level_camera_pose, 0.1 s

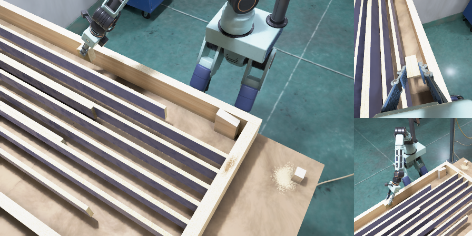R -401 972 1015, -48 83 30, 53 0 85, 35. Camera 1146, -1 83 56, 100 2 0
R400743504452583530553500585035

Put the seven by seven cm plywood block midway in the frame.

R398748505452582530553500585022
